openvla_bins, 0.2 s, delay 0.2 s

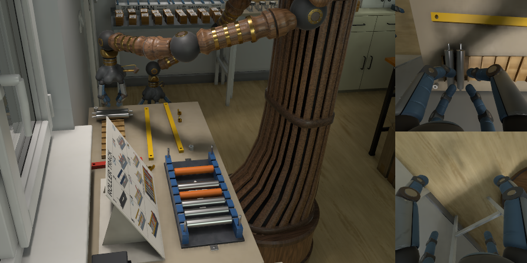R -253 -104 2481, -3 86 51, 35 49 -80, 195, tips 0 -110 179, 109 0 179, 0 109 179, -109 0 179. L -379 -137 1905, -3 86 52, 83 31 -46, 43, tips 0 32 178, 31 0 178, 0 -31 178, -30 0 178. Base. Camera 1753, 3 -86 -51

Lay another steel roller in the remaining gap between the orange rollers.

128 128 128 128 128 128 255 128 128 128 128 128 128 128 128 128 128 128 128 127 130 129 128 128 128 59 128 128 128 128 128 129 128 128 128 128 128 128 128 128 128
